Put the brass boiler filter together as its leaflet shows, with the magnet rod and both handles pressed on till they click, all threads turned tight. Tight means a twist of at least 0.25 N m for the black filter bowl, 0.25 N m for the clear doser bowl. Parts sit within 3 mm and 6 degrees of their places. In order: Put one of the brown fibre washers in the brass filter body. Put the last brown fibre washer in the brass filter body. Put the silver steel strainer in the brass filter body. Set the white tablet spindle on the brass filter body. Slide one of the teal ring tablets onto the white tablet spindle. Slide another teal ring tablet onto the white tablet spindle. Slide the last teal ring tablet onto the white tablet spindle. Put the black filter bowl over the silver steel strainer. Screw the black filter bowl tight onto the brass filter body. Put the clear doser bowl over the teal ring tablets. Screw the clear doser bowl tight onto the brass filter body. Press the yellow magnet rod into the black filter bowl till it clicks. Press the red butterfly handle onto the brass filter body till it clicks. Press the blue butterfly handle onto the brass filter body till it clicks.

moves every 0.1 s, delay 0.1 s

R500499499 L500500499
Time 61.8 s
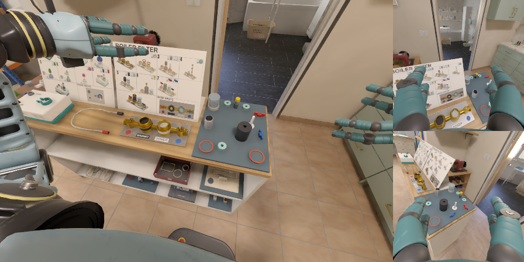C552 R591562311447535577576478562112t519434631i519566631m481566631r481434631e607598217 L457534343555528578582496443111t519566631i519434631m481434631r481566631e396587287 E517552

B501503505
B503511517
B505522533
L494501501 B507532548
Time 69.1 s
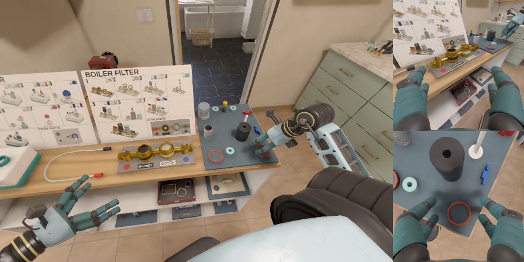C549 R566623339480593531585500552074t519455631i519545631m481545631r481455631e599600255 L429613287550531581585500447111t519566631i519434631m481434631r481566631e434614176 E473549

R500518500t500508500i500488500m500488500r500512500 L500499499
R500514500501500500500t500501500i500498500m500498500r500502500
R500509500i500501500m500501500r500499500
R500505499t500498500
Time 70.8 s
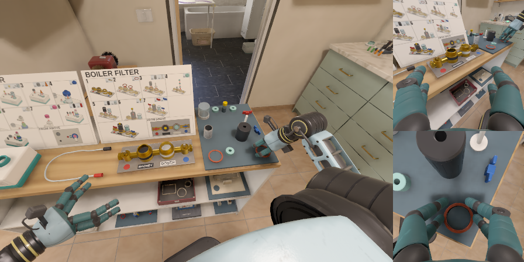C549 R566629340480593532585500552042t519469631i519527630m481536631r481464631e598600252 L429613287550531581585500447111t519566631i519434631m481434631r481566631e434614176 E473549

Rt500497500m500497500r500502500
Rr500503500
R500498500
R499491500m500496499r500503499
R498481501500499500500r500504499e501500509
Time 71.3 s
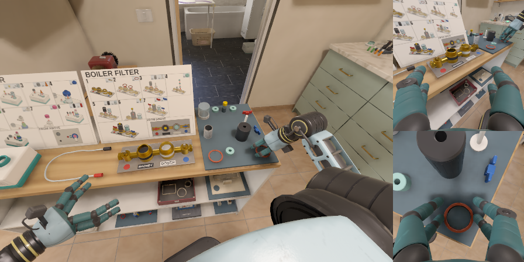C549 R566629340480593532585500552051t519466631i519534631m481536632r481464632e598600253 L429613287550531581585500447111t519566631i519434631m481434631r481566631e434614176 E473549

R491472502500498500500m500495499
R484467504500496500500
R478470506500496500500r500505499
R477477506500496500500
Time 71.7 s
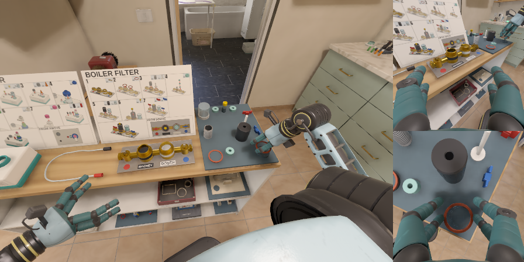C549 R562620341480593531584500555051t519466631i519534631m481535631r481464631e600599260 L429613287550531581585500447111t519566631i519434631m481434631r481566631e434614176 E473549

R481484505m500495500
R486490502r500506500
R493494501500499500500m500494500
hold
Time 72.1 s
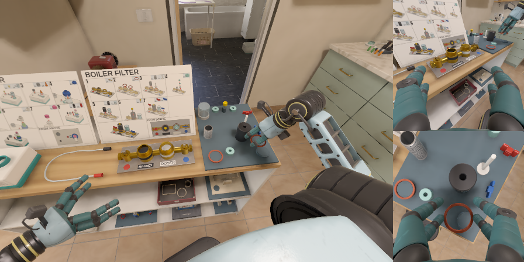C549 R557615342479593531582500557051t519466631i519534631m481536631r481464631e601598265 L429613287550531581585500447111t519566631i519434631m481434631r481566631e434614176 E473549

R499499499r500506500
Rm500493499
Rr500507499
hold
R498499500m500493499r500508499
R486494502500499500500
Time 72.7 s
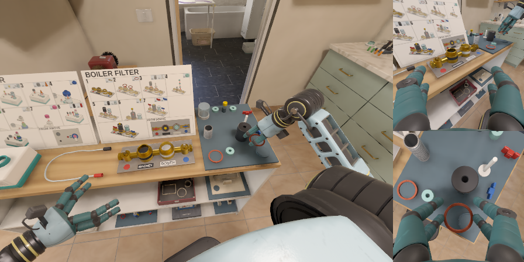C549 R556614342479593530582500557051t519466631i519534631m481535631r481465631e601597266 L429613287550531581585500447111t519566631i519434631m481434631r481566631e434614176 E473549

R472488504500498500500m500492499
R455484505500496500500r500508499
R445483504500495500500e498482550
R438484500500495500500r500509499e495478554
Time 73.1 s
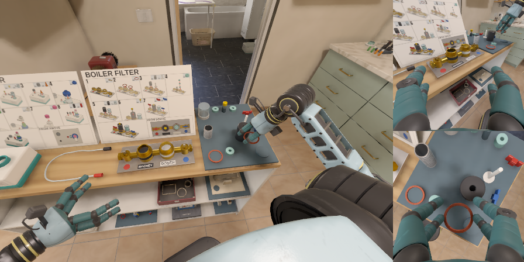C549 R545611344478593530580500560051t519466631i519534631m481535631r481465631e602593279 L429613287550531581585500447111t519566631i519434631m481434631r481566631e434614176 E473549

R436485496500495501500e490477554
R437487491500495501500m500491499e482482552
R437489487500495501500
R437492484500495502500r500510499e462499544
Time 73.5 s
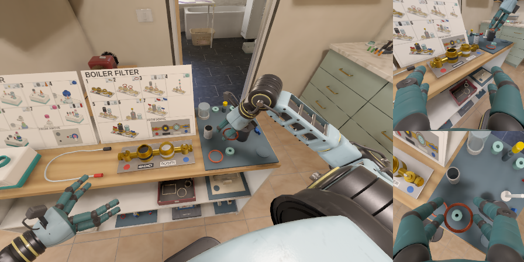C549 R526606343478593528577499564051t519466631i519534631m481535631r481465631e599587293 L429613287550531581585500447111t519566631i519434631m481434631r481566631e435614176 E473549

R436493482500494502500e457502540
R435494484500494502500e450502538
R434496486500494501500m500490499e446500535
R434498490500494501500r500510499e443499531
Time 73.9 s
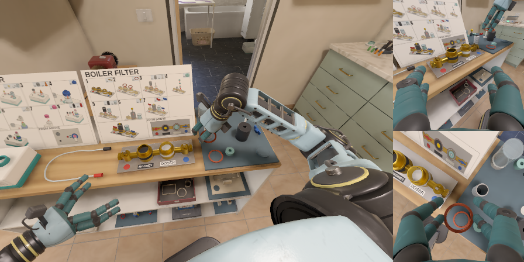C549 R504604338476593527573499568051t519466631i519534631m481535631r481465631e584587308 L429613287550531581585500447111t519566631i519434631m481434631r481566631e435614176 E473549

R433499493500494501500e444494527 L500500499
R434500495500494501500r500511499e443495521
R434502496500494502500
R434504495501494502500
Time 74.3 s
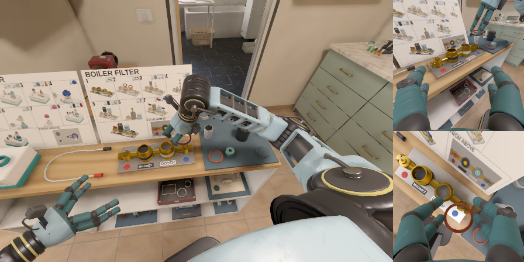C549 R482604336474593525569499573051t519466631i519534631m481535631r481465631e564586319 L429613287550531581585500447111t519566631i519434631m481434631r481566631e435614176 E473549

R434506495501494502500m500489498r500511498
R437510495501494501500
R441514496501494501500
R453519496501494502500
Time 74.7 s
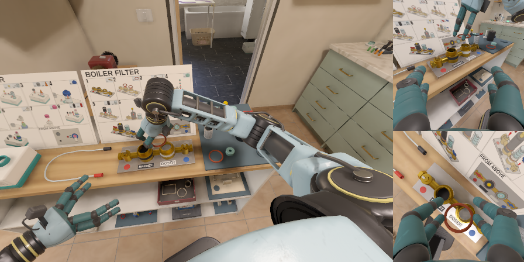C549 R457607335473593523563500578051t519466631i519534631m481535631r481465631e540585321 L429613287550531581585500447111t519566631i519434631m481434631r481566631e435614176 E473549

R466521497501494502500r500512498
R481519498m500488499
R491514498
R497509498
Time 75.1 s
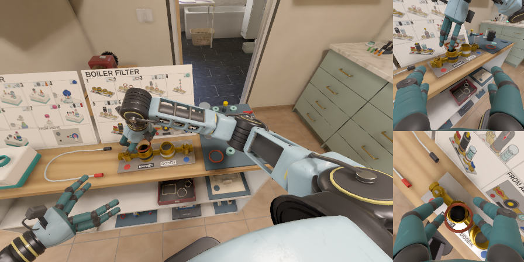C549 R445614335471593522559500581051t519466631i519534631m481535631r481465631e534585319 L429613287550531581585500447111t519566631i519434631m481434631r481566631e435614176 E473549

R500504499500499501500e500505497
hold
Rm500487498
hold
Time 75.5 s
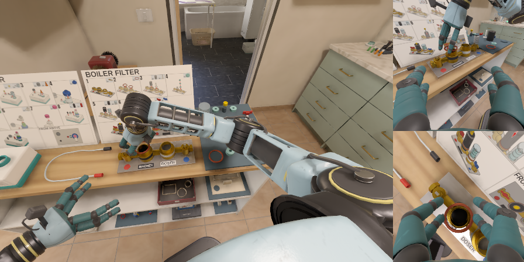C549 R445616334470593521558500582051t519466631i519534631m481535631r481465631e534587318 L429613287550531581585500447111t519566631i519434631m481434631r481566631e435614176 E473549

Rr500512498
hold
Rm500486498r500513498
hold
hold
R502499499
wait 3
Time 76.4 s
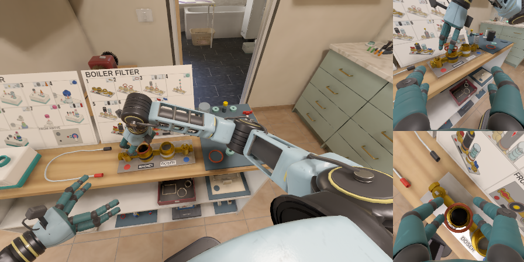C549 R445616334470593521558500582051t519466631i519534631m481535631r481465631e535587318 L429613287550531581585500447111t519566631i519434631m481434631r481566631e435614176 E473549

R502503499m500485497
R503506499501500500500
R503510499r500514498
R503512499
R502512500
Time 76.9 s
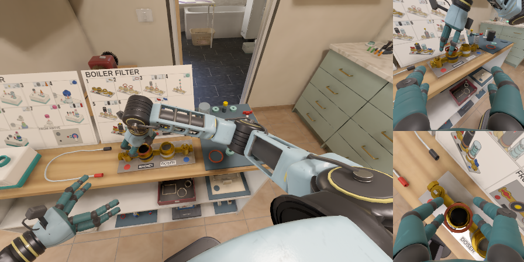C549 R445618334470593522558499582051t519466631i519534631m481534631r481465631e536588318 L429613287550531581585500447111t519566631i519434631m481434631r481566631e435614176 E473549

R501510500
Rm500485498
R501502499r500515498
hold
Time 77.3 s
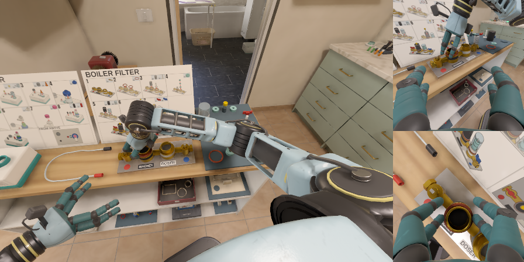C549 R445621334470593522558499582051t519466631i519534631m481534631r481465631e536589317 L429613287550531581585500447111t519566631i519434631m481434631r481566631e435614176 E473549

hold
Rt500488500i500512500m500498500r500502500
R501499500t500487500i500513500m500501501r500499501
R501498500m500503501r500497501
R501496500m500505501r500495501
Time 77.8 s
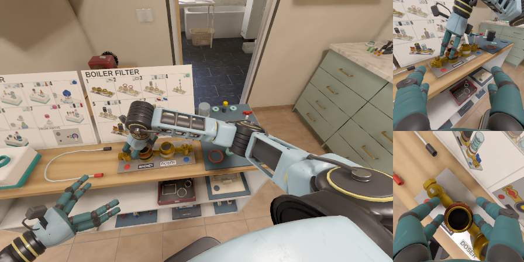C549 R445621334470593522558499582072t519455631i519543631m481536632r481463632e536589317 L429613287550531581585500447111t519566631i519434631m481434631r481566631e435614176 E473549

R503487499m500507500r500494500
R508477499500499500500m500508499r500492499
R525475499500498500500i500501500m500507499r500493499
R544480498
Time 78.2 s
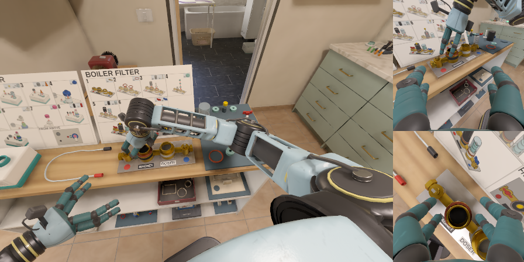C549 R446618334470593522558499582077t519453631i519546631m481542632r481458632e537588318 L429613287550531581585500447111t519566631i519434631m481434631r481566631e435614176 E473549

R560488498500497500500e553503503
R567493498499497499500e561504498
R569498498499497499500
R569500498499497499500
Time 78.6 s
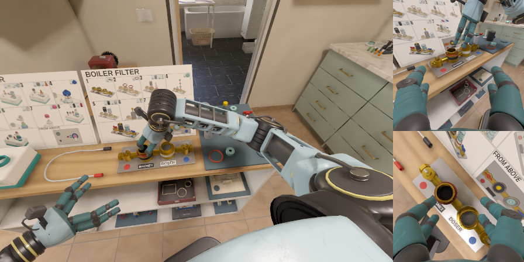C549 R464612334468592522555499584077t519453631i519547631m481546631r481453631e553588320 L429613287550531581585500447111t519566631i519434631m481434631r481566631e435614176 E473549

R569503498
R569504498499497499500
R567507499
R565508500499497499500
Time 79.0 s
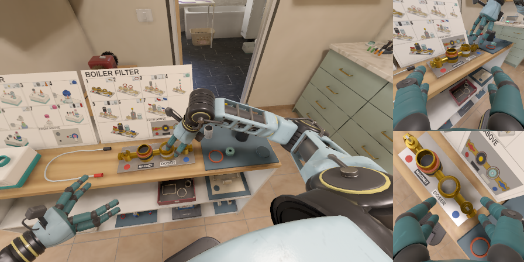C549 R487613333468592520552500585077t519453631i519547631m481547631r481453631e578584314 L429613287550531581585500447111t519566631i519434631m481434631r481566631e435614176 E473549

R558511503
R550512504500497499500
R539513500
R529511495500498499500
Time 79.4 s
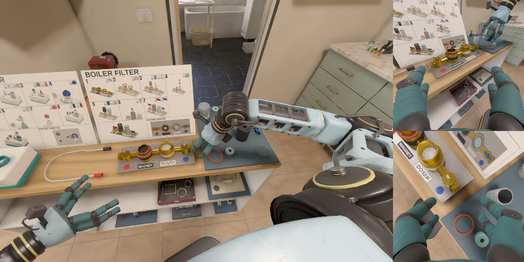C549 R507616334467593519550500587077t519453631i519547631m481547631r481453631e599570304 L429613287550531581585500447111t519566631i519434631m481434631r481566631e434614176 E473549

R517510493
R508508494
R503505496
hold
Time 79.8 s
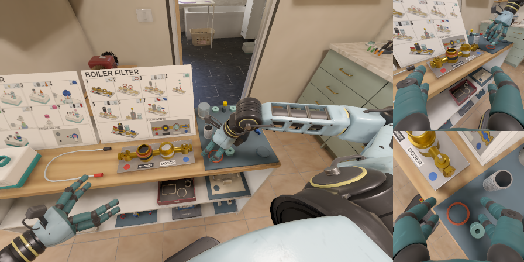C549 R515620333468593519548499588077t519453631i519547631m481547631r481453631e605561299 L429613287550531581585500447111t519566631i519434631m481434631r481566631e434614176 E473549

hold
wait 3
R499500499
hold
R499499499
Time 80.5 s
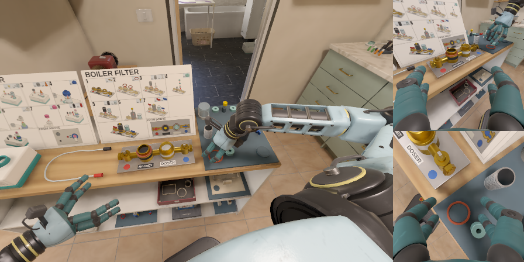C549 R515621332468593518548500588077t519453631i519547631m481547631r481453631e605561299 L429613287550531581585500447111t519566631i519434631m481434631r481566631e434614176 E473549

hold
hold
hold
R499507499t500505500i500495500m500495500r500505500
R499514499500499500500
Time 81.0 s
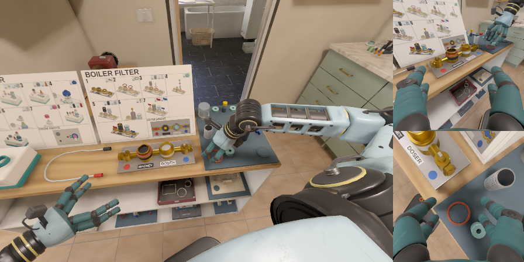C549 R515621332468593518548500588077t519453631i519547631m481547631r481453631e605561299 L429613287550531581585500447111t519566631i519434631m481434631r481566631e435614176 E473549

R499519500
R499519500t500505500i500493500m500493500r500507500
R500516499t500501500i500499500m500499500r500501500
R500510499
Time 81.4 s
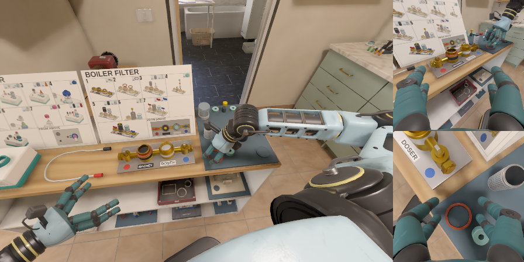C549 R515626333468593518547500588066t519459631i519541631m481541631r481459631e604564299 L429613287550531581585500447111t519566631i519434631m481434631r481566631e435614176 E473549

R500505498
hold
hold
hold
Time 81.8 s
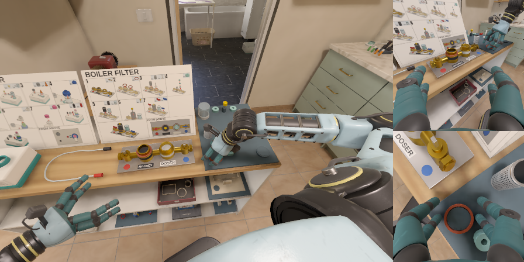C549 R514629332468593518547500588066t519459631i519541631m481541631r481459631e604565299 L429613287550531581585500447111t519566631i519434631m481434631r481566631e435614176 E473549

Rt500505500i500495500m500495500r500505500
hold
Rt500505500i500495500m500495500
Rt500503500i500496500m500496500r500505500
Rt500503500i500495500m500495500r500505500
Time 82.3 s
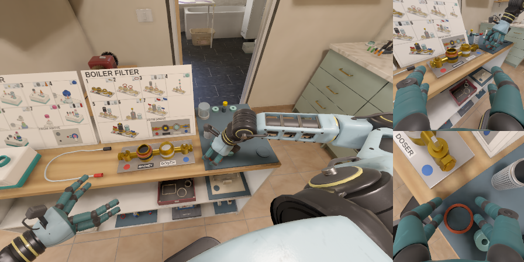C549 R514629332468593518547500588055t519465631i519536631m481536631r481462631e604565300 L429613287550531581585500447111t519566631i519434631m481434631r481566631e435614176 E473549

Rt500509499i500487498m500487498r500513498
R500498500t500514498i500479496m500478496r500522496
R498492501500499500500t500498500i500502500m500499500r500502500
R494484503t500493501
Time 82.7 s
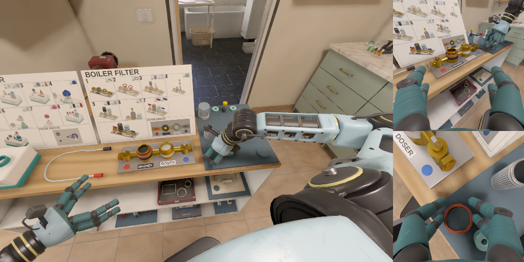C549 R514629333468593518547500588032t519474630i519522629m481534631r481465631e604565300 L429613287550531581585500447111t519566631i519434631m481434631r481566631e434614176 E473549

R485478502500497500500
R475476500500495500500r500503500
R470479499500494500500
R471484499500495500500
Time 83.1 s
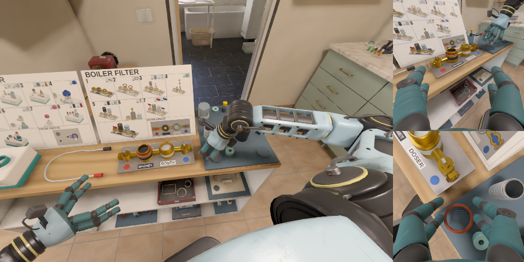C549 R509622333467593516544500590050t519466631i519533631m481536631r481464631e601569302 L429613287550531581585500447111t519566631i519434631m481434631r481566631e434614176 E473549

R478489499m500497499r500504499
R485493499500498500500
hold
Rm500496500r500504500
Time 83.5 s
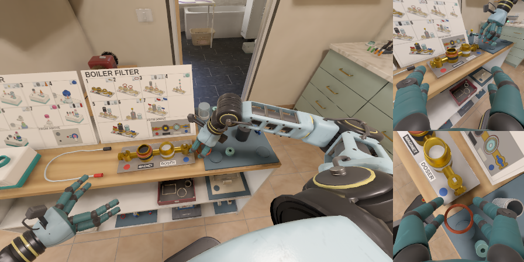C549 R501618333467593514540500592051t519466631i519533631m481536631r481465631e593577307 L429613287550531581585500447111t519566631i519434631m481434631r481566631e435614176 E473549

hold
Rm500495500
Rr500505500
R498499500m500495500
R485495501500498500500m500494500
R470490502500496500500
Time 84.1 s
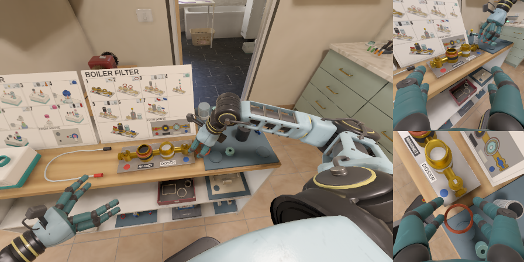C549 R500618334466593514540500592051t519466631i519533631m481536631r481465631e592578308 L429613287550531581585500447111t519566631i519434631m481434631r481566631e434614176 E473549

R453487502500494500500
R443485503501493500500m500494499
R438487502501492501500r500506499
R439490502501492501500m500493499
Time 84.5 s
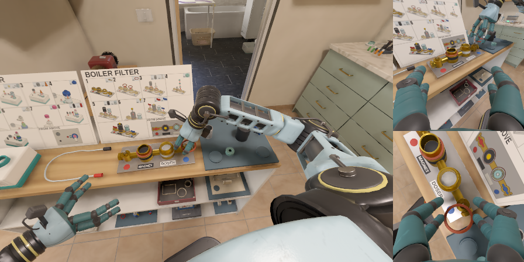C549 R482614335466593511532500595051t519466631i519533631m481535631r481465631e573585316 L429613287550531581585500447111t519566631i519434631m481434631r481566631e435614176 E473549

R447496502501492501500r500507499
R458502502501493501500
R474507501501495501500
R488509500500497501500
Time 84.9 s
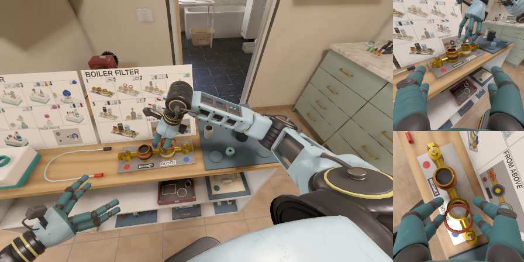C549 R466614336465593508524500597051t519466631i519533631m481535631r481465631e558586320 L429613287550531581585500447111t519566631i519434631m481434631r481566631e435614176 E473549

R497508500m500493499
Rr500508499
hold
R501500499m500492499
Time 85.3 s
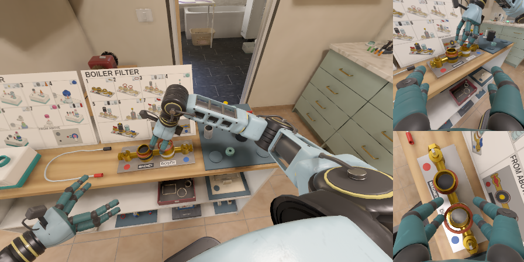C549 R465616336464593508522500597051t519466631i519533631m481535631r481465631e557587319 L429613287550531581585500447111t519566631i519434631m481434631r481566631e435614176 E473549

hold
hold
Rr500509499
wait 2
R502500499m500491499
hold
Rr500510499
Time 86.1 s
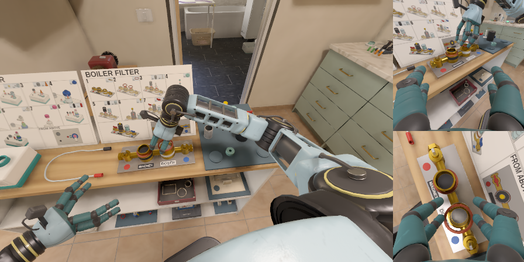C549 R465616336464593508523500597051t519466631i519533631m481535631r481465631e557587319 L429613287550531581585500447111t519566631i519434631m481434631r481566631e435614176 E473549

hold
R500499500
R500500500
R500502500501500500500m500490499
R501506499r500510499
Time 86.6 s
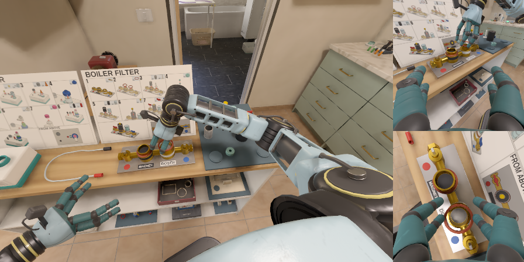C549 R465616336464593508523500597051t519466631i519533631m481535631r481465631e557587319 L429613287550531581585500447111t519566631i519434631m481434631r481566631e435614176 E473549

R501510499501500499500
R501512499
R500512500
R500509499r500511499
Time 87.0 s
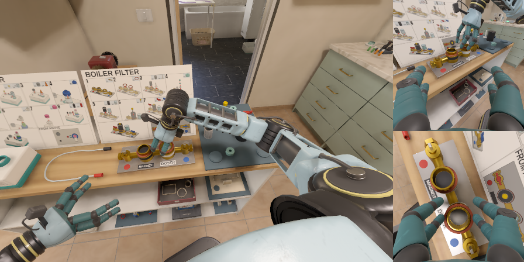C549 R465620336465593509523499597051t519466631i519533631m481535631r481465631e558588319 L429613287550531581585500447111t519566631i519434631m481434631r481566631e435614176 E473549

R501505499
R501502499m500489499
hold
hold
Rt500490500i500511500m500500501r500501500
